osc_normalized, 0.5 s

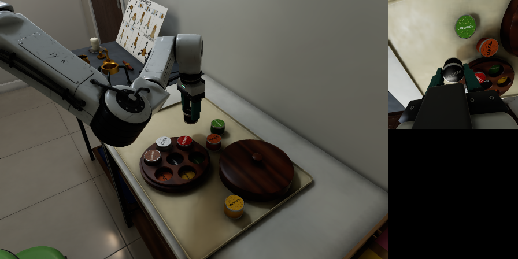R 807 -48 949, 1 0 -100, 0 -100 0, 49. Base. Camera 419 -669 1469, 42 65 -63, 84 -54 0

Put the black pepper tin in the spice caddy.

[-0.546, -0.455, -0.003, 0.000, 0.000, 0.000, 0.28, 0.000, 0.000, 0.000]
